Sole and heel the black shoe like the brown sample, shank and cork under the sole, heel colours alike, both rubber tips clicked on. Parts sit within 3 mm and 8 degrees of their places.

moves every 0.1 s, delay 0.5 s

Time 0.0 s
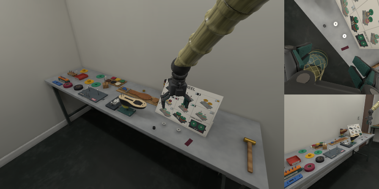C534 R544616391500600500600500501112e558477305

hold
B502500502
B506500509
B512500518
B519500526
R498501502 B525501535
B530501543
R498500501 B536502550
B541502557
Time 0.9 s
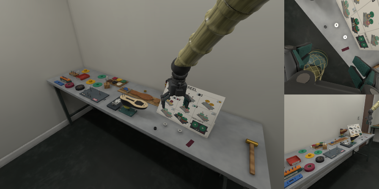C534 R544615392500600500600500501112e558477305

R498501502 B545503562
B549503568
R498500500 B552503571
R498500500 B554504575
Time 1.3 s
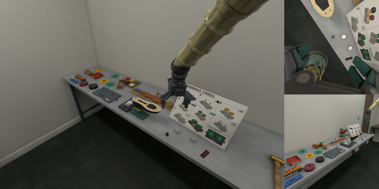C534 R544615392500600500600500501112e558477305

B557504579
B559505581
B559505582
B558505579
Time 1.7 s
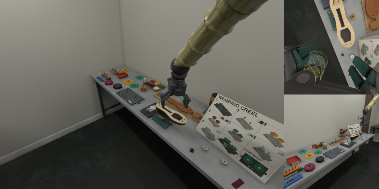C534 R544616392500600500600500501112e558477305

B558505579
B556504578
B555504575
B551504570
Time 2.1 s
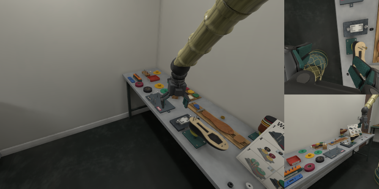C534 R543616391500600500600500501112e557477304

B548504566
B544503560
B540503553
B534502547
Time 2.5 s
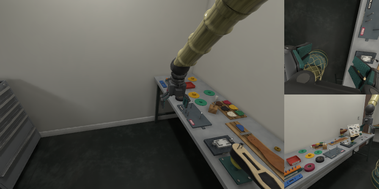C534 R544616391500600500600500501112e557477304

R501499498 B529502539
B523502531
B517501522
R501499499 B511501513
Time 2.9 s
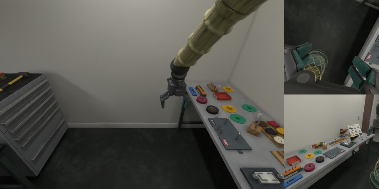C534 R544616391500600500600500501112e558477304

R502499498 B505501507
B503501502
B506501499
B512501496
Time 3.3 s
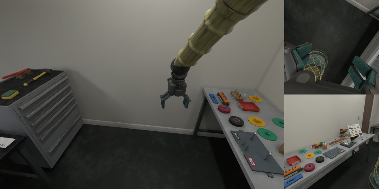C534 R544616391500600500600500501112e558477304

B518501492
B524501486
B530500481
B535500477
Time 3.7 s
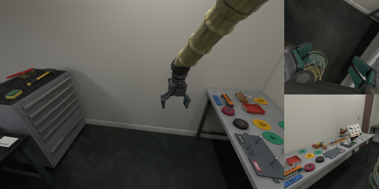C534 R544615392500600500600500501112e558477306

R501500501 B540499475
B544499473
B548499472
R500500499 B553498470
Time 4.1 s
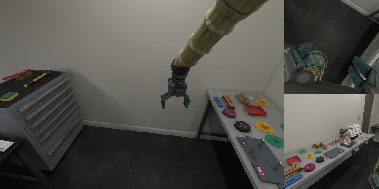C534 R544616391500600500600500501112e558477305

B557498469
R501501501 B560497470
B563497469
B565497470
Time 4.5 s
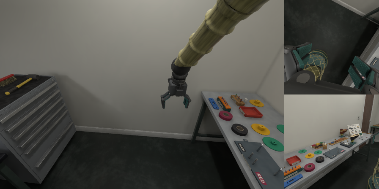C534 R544616391500600500600500501112e558477305

B567497470
B568497470
B570497470
B570497471
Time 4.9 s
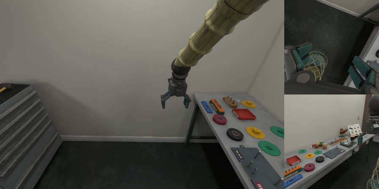C534 R545616391500600500600500501112e558477305

B570497472
B570497472
B569497473
B568497474
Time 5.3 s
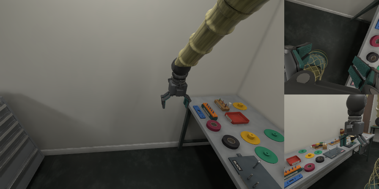C534 R544616391500600500600500501112e558477305

B565497475
B563498476
B560498478
B557498478
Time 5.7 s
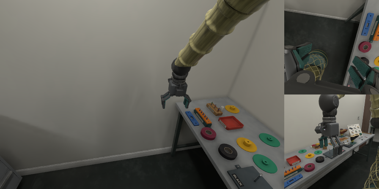C534 R544616391500600500600500501112e557477302

B554498479
B549498481
B545498483
R499499499 B541499485
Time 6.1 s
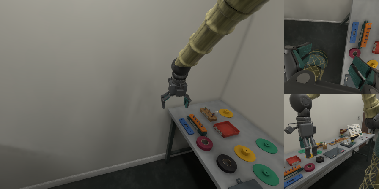C534 R544616391500600500600500501112e558477304

B536499488
B530499489
B525499492
B520499495
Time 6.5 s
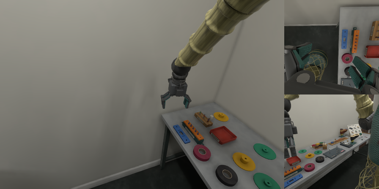C534 R544616391500600500600500501112e558477304

B514499497
B508499499
B503500499
B501500494
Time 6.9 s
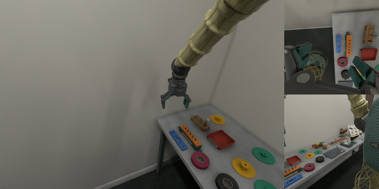C534 R544616391500600500600500501112e558477304

B500499487
R500500500 B501499479
R501500500 B501499472
B502499465
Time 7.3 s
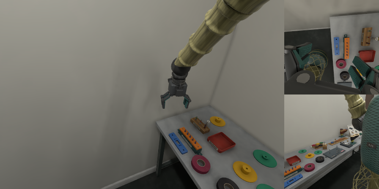C534 R544616391500600500600500501112e558477304

B502499459
B503499454
R501500499 B503499448
B504499443
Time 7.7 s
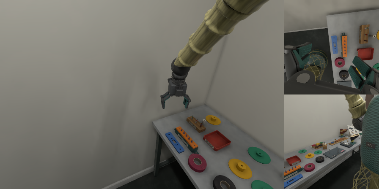C534 R544616391500600500600500501112e558477305

B504499437
B504499434
B504499429
B504499426
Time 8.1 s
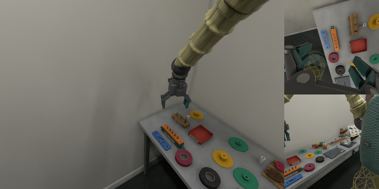C534 R545616391500600500600500501112e558477305

B504499423
B505499420
B505499417
R501500500 B505499418
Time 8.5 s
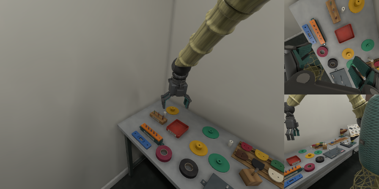C534 R545616391500600500600500501112e556477306

B505499417
R500499499 B505499416
B504498418
B504498418
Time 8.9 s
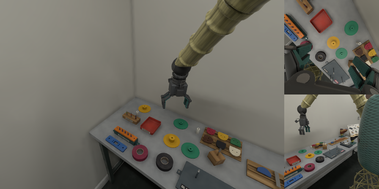C534 R545616391500600500600500501112e558477304

B504498421
B504498424
B504498426
R499500500 B504498430
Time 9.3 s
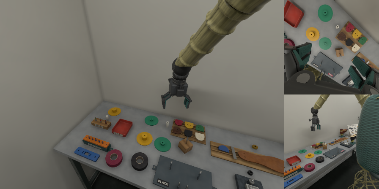C534 R545616391500600500600500501112e556477306

B503498435
B503498439
B502498444
R499499500 B502498450
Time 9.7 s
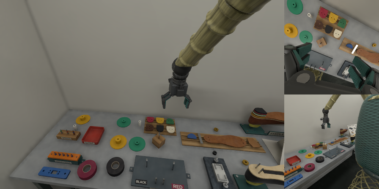C534 R545616391500600500600500501112e559477304

B502498456
B502498462
R498500500 B501498468
B501498476
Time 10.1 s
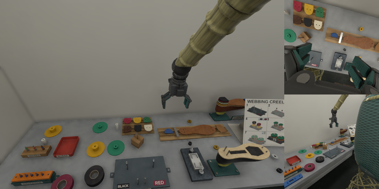C534 R545616391500600500600500501112e559477305

B501498483
R498500500 B500498491
R498500501
hold
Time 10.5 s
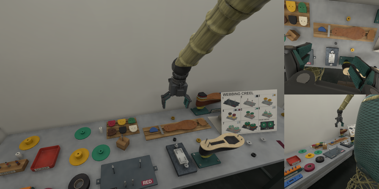C534 R545616391500600500600500501112e558477304

hold
hold
hold
hold
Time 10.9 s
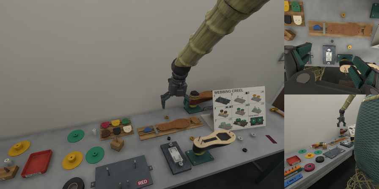C534 R544616391500600500600500501112e558477305

R499502501500502500500 B500500500
R498506502500504500496
R496512504500508500500
R494517506500512500492
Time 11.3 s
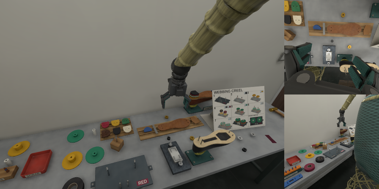C534 R544616391500600500600500501112e558477305

R493522508500515500500
R492524509500516500488
R492526509500517500500
R492526509501518500489
